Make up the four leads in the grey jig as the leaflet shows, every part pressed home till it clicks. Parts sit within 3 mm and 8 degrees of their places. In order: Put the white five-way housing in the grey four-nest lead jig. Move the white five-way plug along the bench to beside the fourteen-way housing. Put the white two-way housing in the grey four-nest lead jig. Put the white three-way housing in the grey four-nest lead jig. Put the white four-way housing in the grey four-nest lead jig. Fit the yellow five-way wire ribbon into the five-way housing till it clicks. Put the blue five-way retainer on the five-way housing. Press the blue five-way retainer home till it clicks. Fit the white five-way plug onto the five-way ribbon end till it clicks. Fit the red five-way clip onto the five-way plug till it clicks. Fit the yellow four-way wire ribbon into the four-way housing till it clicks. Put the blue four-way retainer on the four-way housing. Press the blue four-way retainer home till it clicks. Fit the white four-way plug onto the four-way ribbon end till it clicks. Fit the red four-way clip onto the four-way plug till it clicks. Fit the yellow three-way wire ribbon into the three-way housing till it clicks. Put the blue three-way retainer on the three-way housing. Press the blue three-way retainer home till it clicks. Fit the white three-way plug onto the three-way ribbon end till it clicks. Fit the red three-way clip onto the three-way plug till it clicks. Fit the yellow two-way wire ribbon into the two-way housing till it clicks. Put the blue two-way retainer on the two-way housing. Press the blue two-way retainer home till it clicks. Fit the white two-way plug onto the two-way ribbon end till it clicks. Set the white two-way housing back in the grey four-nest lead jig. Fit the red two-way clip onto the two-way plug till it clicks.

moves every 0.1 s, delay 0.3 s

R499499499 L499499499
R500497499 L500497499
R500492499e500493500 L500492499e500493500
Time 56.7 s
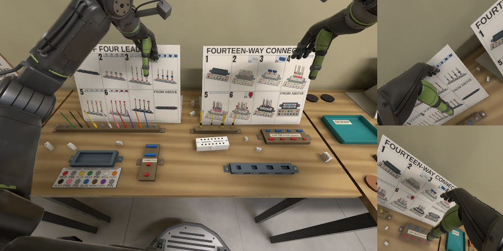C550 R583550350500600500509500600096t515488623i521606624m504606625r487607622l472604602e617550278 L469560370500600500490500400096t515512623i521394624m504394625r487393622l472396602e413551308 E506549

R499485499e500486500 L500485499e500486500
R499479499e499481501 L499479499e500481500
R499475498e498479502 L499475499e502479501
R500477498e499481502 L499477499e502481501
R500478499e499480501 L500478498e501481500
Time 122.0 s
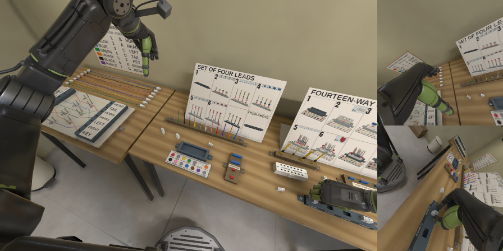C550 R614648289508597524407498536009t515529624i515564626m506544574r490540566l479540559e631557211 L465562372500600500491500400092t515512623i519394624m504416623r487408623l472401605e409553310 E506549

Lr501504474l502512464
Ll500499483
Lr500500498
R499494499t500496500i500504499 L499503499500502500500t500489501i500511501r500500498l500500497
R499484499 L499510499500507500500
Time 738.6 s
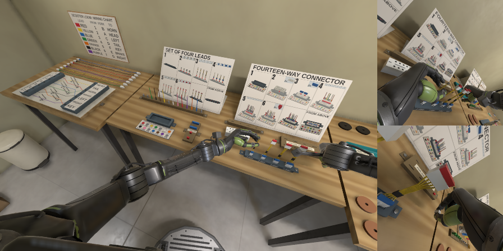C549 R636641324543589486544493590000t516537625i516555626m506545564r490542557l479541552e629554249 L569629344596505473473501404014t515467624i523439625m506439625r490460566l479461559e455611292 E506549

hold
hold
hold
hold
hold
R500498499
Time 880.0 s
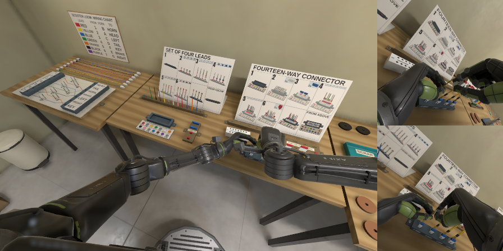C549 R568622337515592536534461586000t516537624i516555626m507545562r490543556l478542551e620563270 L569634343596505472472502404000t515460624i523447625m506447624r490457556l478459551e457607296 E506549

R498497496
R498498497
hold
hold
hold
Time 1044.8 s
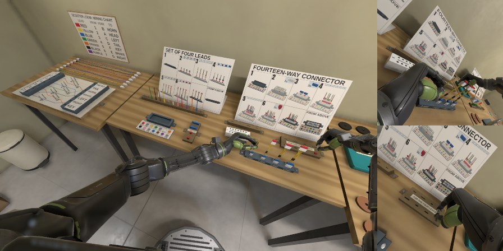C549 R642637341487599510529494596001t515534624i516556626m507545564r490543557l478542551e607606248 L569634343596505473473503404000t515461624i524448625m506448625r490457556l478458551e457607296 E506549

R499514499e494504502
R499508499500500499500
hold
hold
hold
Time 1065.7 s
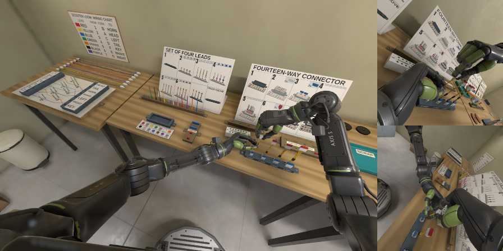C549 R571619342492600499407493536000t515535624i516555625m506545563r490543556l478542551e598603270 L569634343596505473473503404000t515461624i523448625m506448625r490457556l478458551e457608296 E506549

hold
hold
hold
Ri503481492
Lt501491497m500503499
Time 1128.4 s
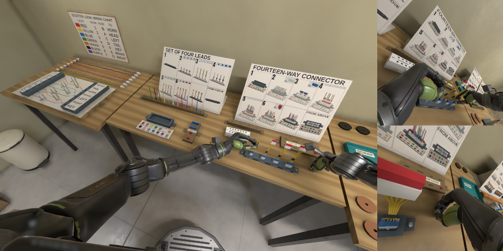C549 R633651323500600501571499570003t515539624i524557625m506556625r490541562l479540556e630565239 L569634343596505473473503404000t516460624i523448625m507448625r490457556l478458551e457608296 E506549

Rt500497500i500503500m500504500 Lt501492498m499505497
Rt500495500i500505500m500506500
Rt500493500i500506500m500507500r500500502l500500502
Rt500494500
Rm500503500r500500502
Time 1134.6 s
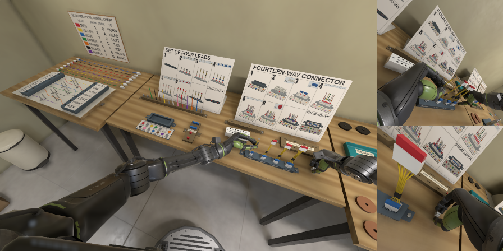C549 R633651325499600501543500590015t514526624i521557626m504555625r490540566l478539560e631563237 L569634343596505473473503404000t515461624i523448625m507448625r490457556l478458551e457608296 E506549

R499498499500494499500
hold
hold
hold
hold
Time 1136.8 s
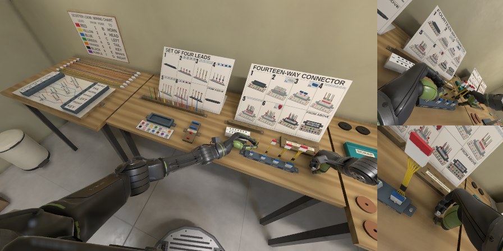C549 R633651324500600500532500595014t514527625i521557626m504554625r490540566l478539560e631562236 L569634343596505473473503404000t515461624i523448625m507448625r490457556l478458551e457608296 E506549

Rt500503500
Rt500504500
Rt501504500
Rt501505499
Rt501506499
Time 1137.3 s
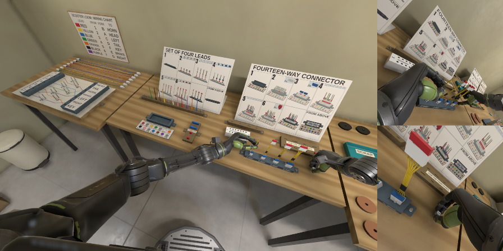C549 R633651324500600500532500595008t515532625i521557626m504554625r490540566l478539560e631562236 L569634343596505473473503404000t515461624i523448625m507448625r490457556l478458551e457608296 E506549

Rt501506498
Rt500506498i499499499
Rt500506498i499498499m500498500
Ri499497499
Rt499504499i500498500
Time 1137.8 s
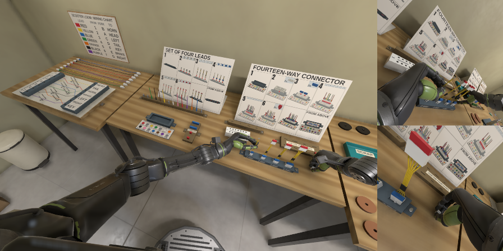C549 R633651324500600500532500595004t516538624i521558626m504555625r490540566l478539560e631562236 L569634343596505473473503404000t515461624i523448625m507448625r490457556l478458551e457608296 E506549

hold
hold
hold
Rt500510498i500496499m501499499
Rt501514496i500495498m501498498
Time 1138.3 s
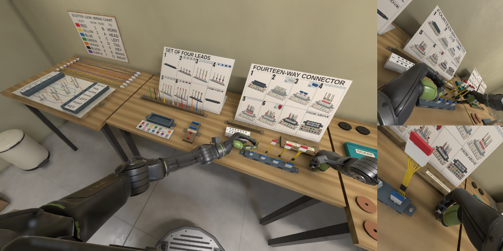C549 R633651324500600500532500595004t515538624i521559626m504555626r490540566l478539560e631562236 L569634343596505473473503404000t515461624i523448625m507448625r490457556l478458551e457608296 E506549

Rt502518495m501497497
Rt502519493i500494498m500495497
Rt501518492i500493497m500492496
Rt499515492i499491497m500491496
Rt496499499i499493498m501491495
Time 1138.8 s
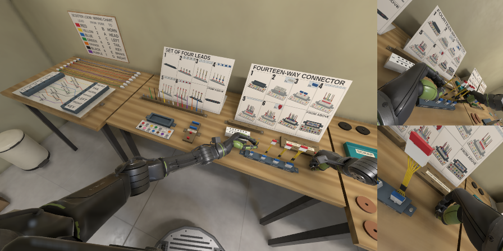C549 R633651324500600500532500595000t517544624i521559626m504557626r490540566l478539560e631562236 L569634343596505473473503404000t515461624i523448625m507448625r490457556l478458551e457608296 E506549

Rt495497499i498490496m501489494 Lt502492498m499503499
Rt494498498
Rt495505497i499493498m501493497
Rt497511496i500496499
Rm501494497
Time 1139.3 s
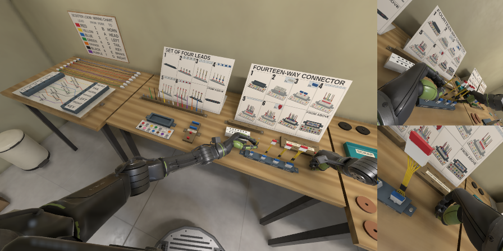C549 R633651324500600500532500595000t517540624i521556625m504554624r490540566l478539560e631562236 L569634343596505473473503404000t515461624i523448625m506448625r490457556l478458551e457608296 E506549

Rt498512496
hold
hold
Lt500493497
hold
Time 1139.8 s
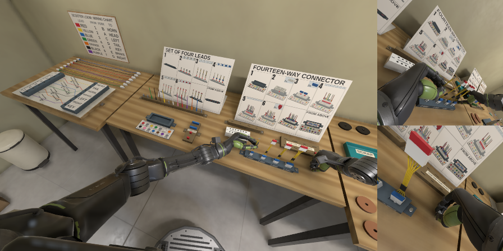C549 R633651324500600500532500595000t515538623i521552624m505553624r490540566l478539560e631562236 L569634343596505473473503404000t516460624i523448626m506448625r490457556l478458551e457608296 E506549

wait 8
R499499499
hold
hold
R498499499
hold
hold
hold
Rt496489499i500505500m500506499
Ri499505500
Rt497489499i498505500m501506499
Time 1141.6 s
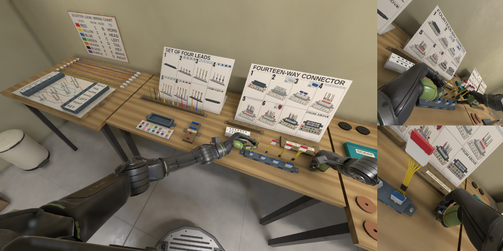C549 R632651324500600500532500595000t515538623i521552624m505553624r490540566l478539560e631562236 L569634343596505473473503404000t516461624i523448625m506448625r490457556l478458551e457608296 E506549

Rt499492500i500507501m500505501
Rt499498501m499502502
Rt499501501i501504501
Rt500502501i501501501m499499502
Lt499493498m500504498
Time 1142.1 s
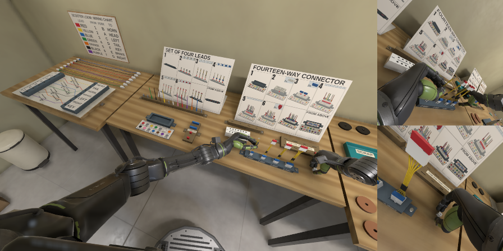C549 R632651324500600500532500595018t511526622i520559624m506560623r490540566l478539560e631562236 L569634343596505473473503404000t516461624i523448625m506448625r490457556l478458551e457608296 E506549

hold
hold
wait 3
R500499499500504500500
R501498498500508500500
R501498498500509500500
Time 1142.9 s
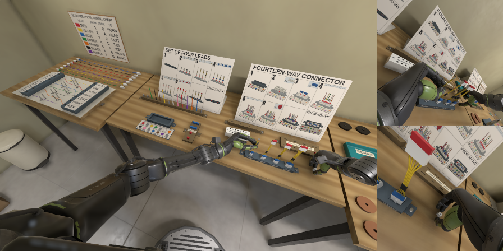C549 R632651324500600500532500595020t510527624i521563625m504561626r490540566l478539560e631562236 L569634343596505473473503404000t515461624i523448625m506448625r490457556l478458551e457608296 E506549

R502498498500510499500
R501498499500509499500
R500498499500506500500
R500498499500503500500
Lt501492498
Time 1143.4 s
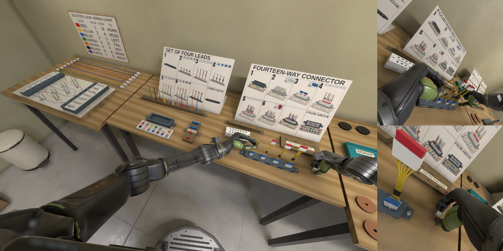C549 R634651324500600500546500589020t511527624i521563625m504561626r490540566l478539560e631563236 L569634343596505473473503404000t515461624i523448625m506448625r490457556l478458551e457608296 E506549

hold
hold
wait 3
Rt500502500i500496500m500496500
hold
Rt500501500
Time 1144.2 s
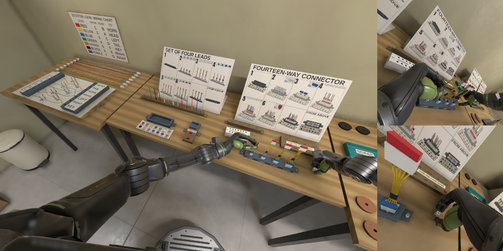C549 R634651324500600500549500587020t511527624i521563625m504561626r490540566l478539560e631563236 L569634343596505473473503404000t515461624i523448625m506448625r490457556l478458551e457608296 E506549

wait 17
Rt504499501
hold
hold
hold
Rt501500500
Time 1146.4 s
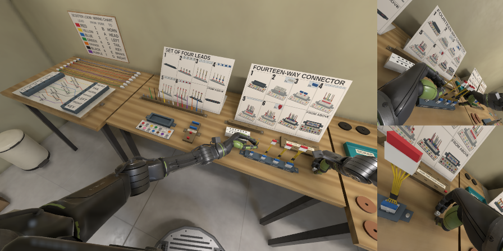C549 R634651324500600500549500587015t513528624i521559625m504557625r490540566l478539560e631563236 L569634343596505473473503404000t515461624i523448625m506448625r490457556l478458551e457608296 E506549

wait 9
Lt502492497
hold
hold
hold
hold
R498499498500498500500
R498499498501496500500
R498499498501496500500
R499499498500496500500
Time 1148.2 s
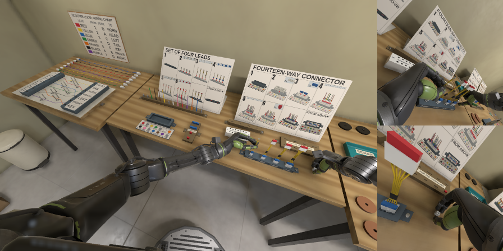C549 R634651324500600500549500587015t515527625i521559625m504557625r490540566l478539560e631563236 L569634343596505473473503404000t516461624i523448625m506448625r490457556l478458551e457608296 E506549

hold
hold
hold
hold
hold
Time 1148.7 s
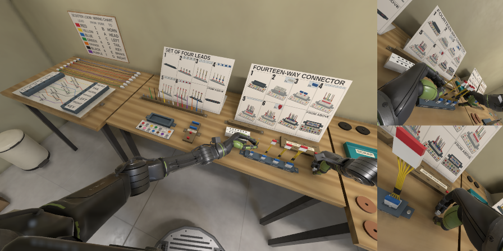C549 R634651323500600500543500590015t515527625i521559625m504557625r490540566l478539560e631562236 L569634343596505473473503404000t515461624i523448625m506448625r490457556l478458551e457608296 E506549

Lt500493498
hold
hold
R498499499
R498498498
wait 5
Rt500505500
Rt500509500
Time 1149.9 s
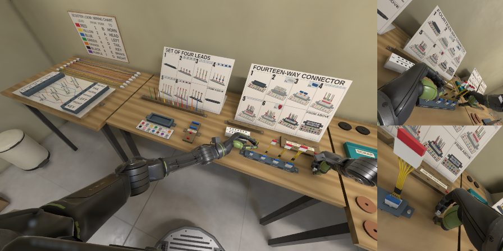C549 R634651323500600500543500590015t515527625i521559625m504557625r490540566l478539560e631562235 L569634343596505473473503404000t515461624i523448625m506448625r490457556l478458551e457608296 E506549

hold
hold
hold
hold
hold
hold
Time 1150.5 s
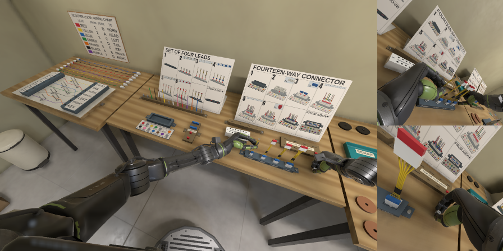C549 R633651323500600500543500590007t515536625i521559625m504557626r490540566l478539560e631562235 L569634343596505473473503404000t515461624i523448625m506448625r490457556l478458551e457608296 E506549

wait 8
Rt500505499
hold
Rt500506499
Rt501508498i500498499
Rt501510498m500500499
Rt501511497i499496499m500499498
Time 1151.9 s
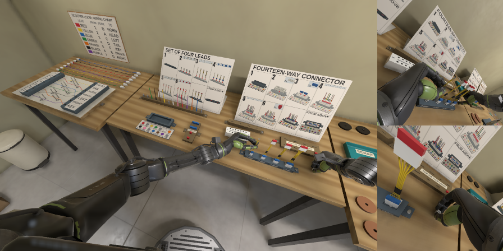C549 R633651323500600500543500590005t515538624i521559626m504557626r490540566l478539560e631562235 L569634343596505473473503404000t515461624i523448625m506448625r490457556l478458551e457608296 E506549

Rt501511497i499494499m500498498
Rt501510496i499491499m500496498
Ri499490498m501494498
hold
hold
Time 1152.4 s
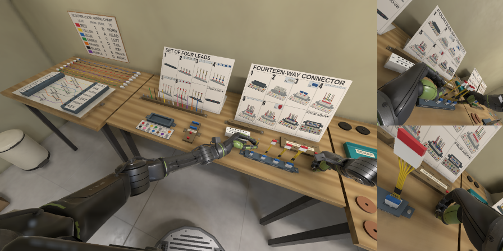C549 R633651323500600500543500590003t516542624i521561626m504559625r490540566l478539560e631562235 L569634343596505473473503404000t515461624i523448625m506448625r490457556l478458551e457608296 E506549

Rt499496501i501505500m500499501
Rt498493501i502506500
R498498499t497492501i502506500m499498500
R498496499t496494500i501502500
R499495500t497499500i499498500m499498499
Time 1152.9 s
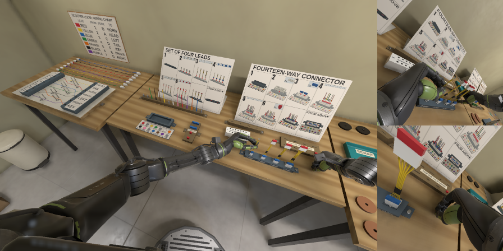C549 R634651323500600500543500590000t517543623i521557626m504558625r490540566l478539560e631562235 L569634343596505473473503404000t515461624i523448625m506448625r490457556l478458551e457608296 E506549

R499496500t500504500i499497500m500500499
Rt502506500i499497500
R499498499t503507499m501501500
Rt504509498m502501501
Rt504509497m502500500
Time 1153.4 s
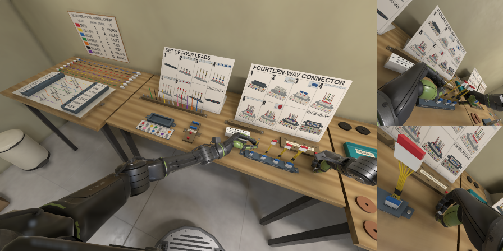C549 R633650323500600500543500590007t513536624i521560626m503556625r490540566l478539560e631562235 L569634343596505473473503404000t515461624i523448625m506448625r490457556l478458551e457608296 E506549

Rt503508497
Rt500505497i500498499m500496498
Rt496500498m499494497
hold
hold
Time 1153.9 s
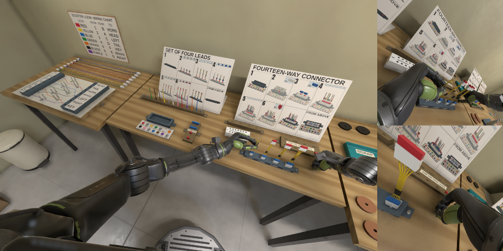C549 R633650323500600500543500590000t519545623i521559626m505559626r490540566l478539560e631562235 L569634343596505473473503404000t515461624i523448625m506448625r490457556l478458551e457608296 E506549

Rt496495503i500501500m499501501
Rt495496503i500501500
Rm500501501
Rt497499501
Rt499498501m501498500
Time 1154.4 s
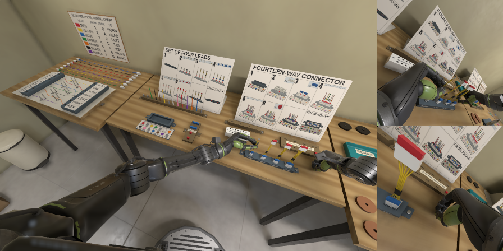C549 R633650323500600500543500590001t517542623i521558625m504557625r490540566l478539560e631562235 L569634343596505473473503404000t515461624i523448625m506448625r490457556l478458551e457608296 E506549

Rt500497502m501496499
Rt502497502m501495498
Rt503497501m501497498
Rt500499500m500501499
Rm499502500
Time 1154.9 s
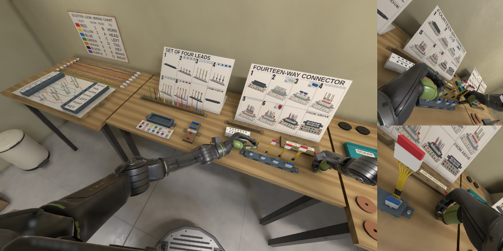C549 R633650323500600500543500590007t512536626i521558625m504557626r490540566l478539560e631562235 L569634343596505473473503404000t515461624i523448625m506448625r490457556l478458551e457608296 E506549

Rt498500500m499502501
hold
hold
hold
Rt505489500i500504500m500506500
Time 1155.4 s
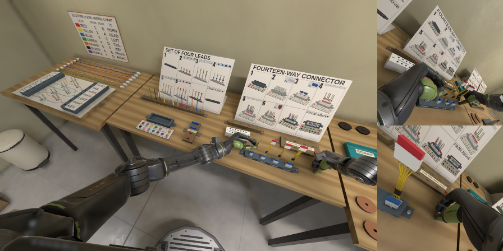C549 R633650323500600500543500590009t513533627i521558625m504556625r490540566l478539560e631562235 L569634343596505473473503404000t515461624i523448625m506448625r490457556l478458551e457608296 E506549

Rt504495499
Rt502495498
Rt499495497m500501500
Rt499493498
hold
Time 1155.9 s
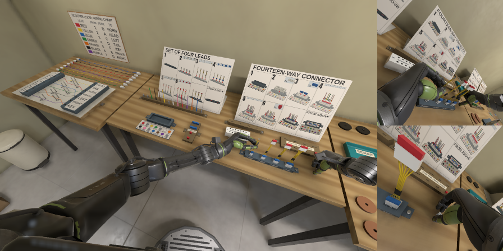C549 R633650323500600500543500590019t516527627i521561625m504561625r490540566l478539560e631562235 L569634343596505473473503404000t515461624i523448625m506448625r490457556l478458551e457608296 E506549

hold
hold
hold
hold
hold
